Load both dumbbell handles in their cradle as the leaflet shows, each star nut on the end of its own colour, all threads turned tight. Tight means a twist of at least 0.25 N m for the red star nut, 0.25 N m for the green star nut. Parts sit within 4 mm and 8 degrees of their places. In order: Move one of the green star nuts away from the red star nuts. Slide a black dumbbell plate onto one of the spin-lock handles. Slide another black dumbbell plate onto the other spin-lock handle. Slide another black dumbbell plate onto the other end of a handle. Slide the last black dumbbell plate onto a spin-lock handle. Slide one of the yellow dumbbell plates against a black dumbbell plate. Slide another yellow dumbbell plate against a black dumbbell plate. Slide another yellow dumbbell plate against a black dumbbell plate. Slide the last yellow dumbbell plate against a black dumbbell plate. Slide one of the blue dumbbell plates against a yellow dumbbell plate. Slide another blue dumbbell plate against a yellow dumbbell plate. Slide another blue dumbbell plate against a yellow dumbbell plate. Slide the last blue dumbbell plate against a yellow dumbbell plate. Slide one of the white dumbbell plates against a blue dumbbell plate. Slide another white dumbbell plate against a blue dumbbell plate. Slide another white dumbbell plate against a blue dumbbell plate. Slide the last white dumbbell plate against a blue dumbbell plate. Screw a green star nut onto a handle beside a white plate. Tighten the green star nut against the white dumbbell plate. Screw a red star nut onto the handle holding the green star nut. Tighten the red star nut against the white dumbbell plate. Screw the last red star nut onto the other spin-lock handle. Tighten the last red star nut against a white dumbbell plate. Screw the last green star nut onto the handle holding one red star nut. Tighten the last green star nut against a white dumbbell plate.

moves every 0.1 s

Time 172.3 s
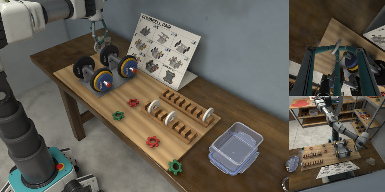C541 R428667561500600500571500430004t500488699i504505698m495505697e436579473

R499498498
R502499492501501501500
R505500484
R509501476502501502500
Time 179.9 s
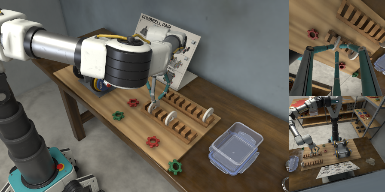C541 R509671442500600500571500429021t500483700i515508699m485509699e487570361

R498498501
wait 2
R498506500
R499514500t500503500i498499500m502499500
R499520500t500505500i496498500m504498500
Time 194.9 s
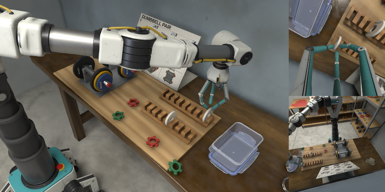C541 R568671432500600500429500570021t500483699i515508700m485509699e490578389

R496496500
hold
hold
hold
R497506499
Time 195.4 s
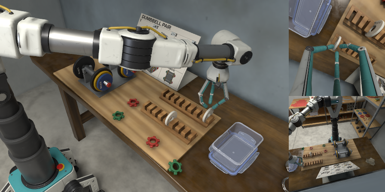C541 R567670432500600500429500570021t500483699i515508700m485509699e490577389

R497513499501501500500t500502500i497499500m502499500
R496520499t500504500i495497500m504498500
R497521499t500504500
R496515500t500504500i495497500m504497500
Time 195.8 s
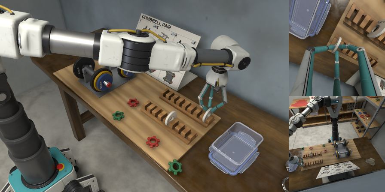C541 R567676432500600501429499571014t500486699i511506700m489507699e490581390

Rt500499500i500499500m504497500
Rt500499500i501500500m504497500
Rm504497500
Rm504497500
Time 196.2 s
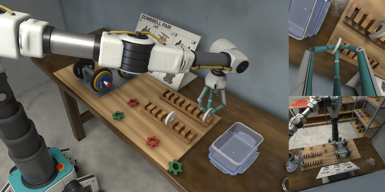C541 R567678432500600501429499571011t500485700i511506700m492505700e489582391

Rm505496500
Rt500503499i496498498m504497498
Rt500508497i489494496m509494495
Rt500513495i484491493m515490492
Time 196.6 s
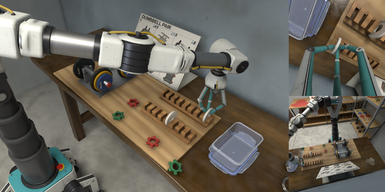C541 R567678432500600501429500571006t500486699i507505698m496504699e489582391

R498496500t500514495i485491494m515489492
R497491500i486491494
R497481500
R497471500
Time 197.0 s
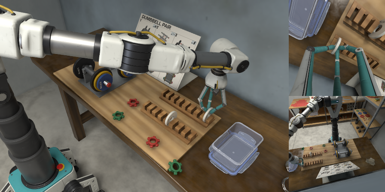C541 R567677432500600500429500571004t500487699i505504698m497504699e489581390

R495468501
R490472505
R479480513e502487489
R468488522e501488487
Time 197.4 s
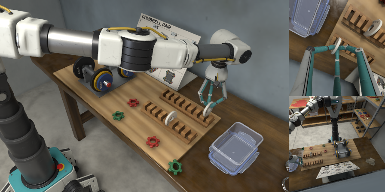C541 R565669433500600501429500571004t500487699i505504698m497504699e490576385

R456493532
R447496539
R442496543
R439496544
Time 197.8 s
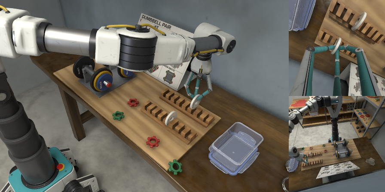C541 R551668444501600500429500571004t500487699i505504698m497504699e490572380

R439496544
R439496545
R439496545
R439497545
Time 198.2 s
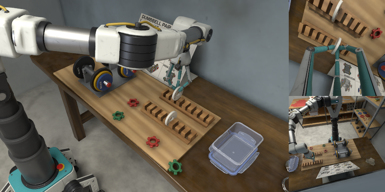C541 R532667458501600500429500571004t500487699i505504698m497504699e490571381

R439497545
R440497545e501500525
R440497545e501498530
R440497545
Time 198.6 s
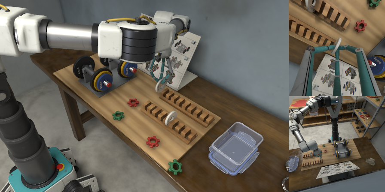C541 R514667472501600500429500571004t500487699i505504698m497504699e491571388

R441496544
R444496541
R451497535
R460497529
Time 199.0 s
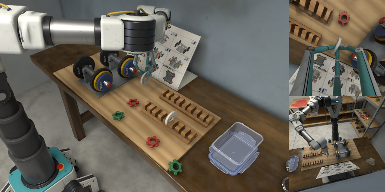C541 R496667485500600500429500571004t500487699i505504698m497504699e490571399

R474498518
hold
R494498503
hold
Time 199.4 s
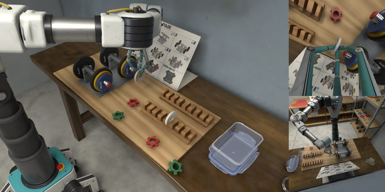C541 R490667489500600500429500571004t500487699i505504698m497504699e490571403

hold
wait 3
R499498499
R500499499
hold
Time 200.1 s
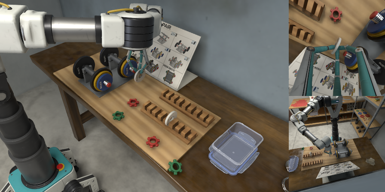C541 R490667489500600501429500571004t500487699i505504698m497504699e490571403

hold
hold
hold
R496499508499500500500
R493500515
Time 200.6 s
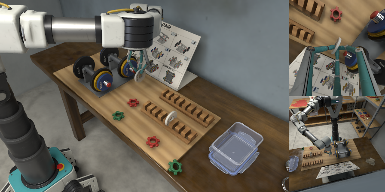C541 R490667490500600500429500571004t500487699i505504698m497504699e489571403

R489501523499500499500
R487502526499501499500
R486501524
R486500519
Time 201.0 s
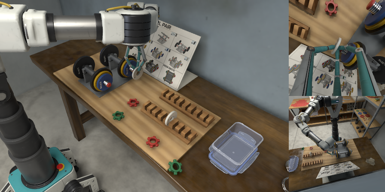C541 R486668498500600499430501571004t500487699i505504698m497504699e488572411

R488498515
R489498511500500499500
R489498511
R488499510t500509497i490493495m512493494
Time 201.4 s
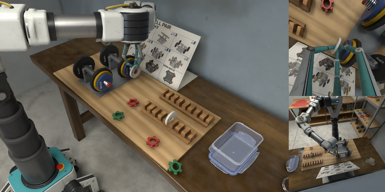C541 R483669501501600499430501571004t500487699i505504698m497504699e486573416

R491498507t500503499i497498498m504497498
R495496504t500499500i501500500m499500500
R497489501t500499500i501501500m499501500
R498482501i500501500m500501500
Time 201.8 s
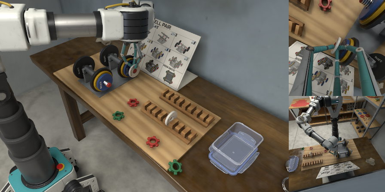C541 R482667503501600499430501571008t500484699i507505698m495505699e486573417

R498475500i500501500m499501500
R498472500500499501500t500497500i503502500m497502500
R496474502t500489500i511506501m486507500
R494480505500498501500t500484500i516509501m482509500
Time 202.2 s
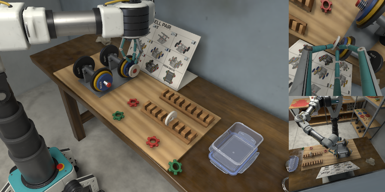C541 R481659503500600499429501571025t500476699i514509699m486509699e486569416

R492487507t500483500i518510501m480510500
R489493509t500483500i517509500m483509500
R488497510t500483500i516508500m484508500e497497509
R488498511t500483500i516508500m485508500
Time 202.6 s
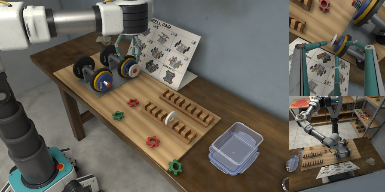C541 R478657506500600499428501570074t500453699i536521699m463521699e486568419

R488500511t500486500i514508500m487507500
R489502510t500493500
R491511508t500499500
R494520505t500502500m498501500
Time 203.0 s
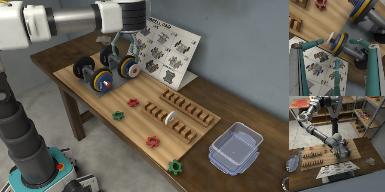C541 R476659509500600499429501570097t500444699i547527699m453527699e484568422

R496527503
R496529503
R493523506
R489515509
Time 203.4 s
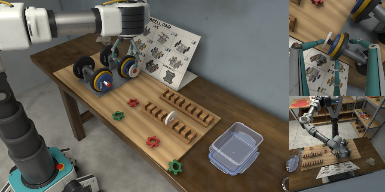C541 R474668510500600499429501570097t500444699i547527699m453527699e483572425

R485507513
R485502514t500502501
R492500507
R500499498
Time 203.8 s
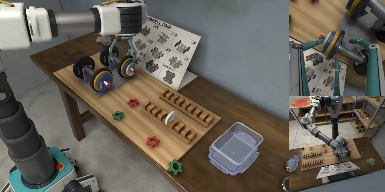C541 R471669513500600499429501570098t500443700i547527699m453527699e481574429

R503499495
R503499495t500503500
Rt500500499
hold
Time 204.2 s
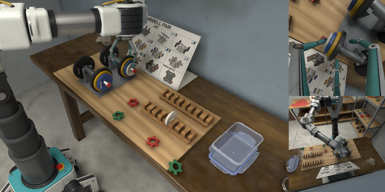C541 R472669512500600499428501570096t500446699i547527699m453527699e482574427

Rt500499500
hold
R499497500
R499488500
R499477499t500503500i497498500m503499500
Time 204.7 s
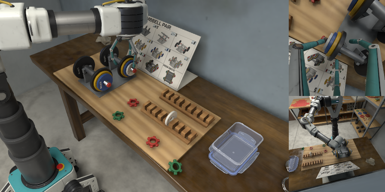C541 R472668512500600499428501570096t500445700i547527699m453527699e482573427

R501466496t500508500i493496500m507496500
R504462490t500512500i489494500m511494500
R512468477t500512500i490494500m510494500
R521478463t500512500i490494500m510494500
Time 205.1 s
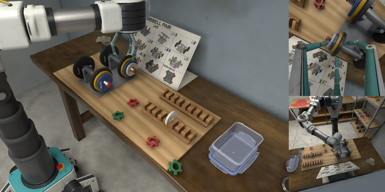C541 R475657508500600499428501570069t500460700i536521699m464521699e484568423

R531489446t500512500i490494500m510494500
R538494435t500512500i490494500m510494500
R542497427500500500500t500512500i490494500m510494500e514495427
R544498424t500513500i490494500m510494500e509496425
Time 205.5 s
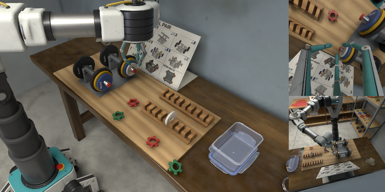C541 R487656488500600500429500570038t500476700i523513699m477513699e490566404

R544499423t500506500i490495500m510494500e504497424
R544498423t500504500i496498500m504498500e500497427
R544499422t500502500e496498430
R545499423t500507498i494497498m506497498e492498431
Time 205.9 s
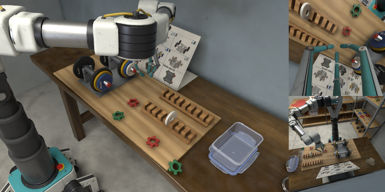C541 R502656464500600500429500570024t500483700i517510699m483510699e491565381

R545498423500501500500t500501500i498499500m502499500
R544499423
R542502426t500497501
R540508431
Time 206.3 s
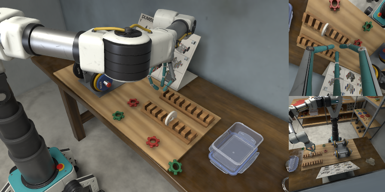C541 R517656441500600501429500570021t500483700i514509699m486509699e487565360

R533520443
R525532456
R515537472
R508535484
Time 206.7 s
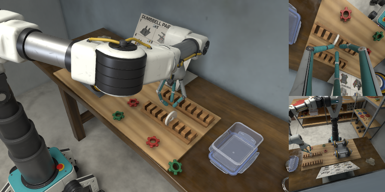C541 R525666427500600500429500571021t500483700i514509699m486509699e484567352

R503524493
hold
hold
hold
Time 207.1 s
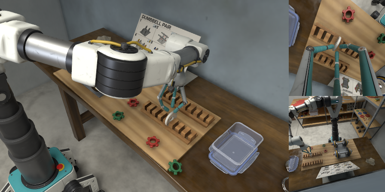C541 R526671426500600500429500571021t500483700i514509699m486509699e484569352

hold
R498506500
R498514500t500503500i498498500m502499500e502502505
R498520500t500505500i496497500m504497500
R499521501t500505500
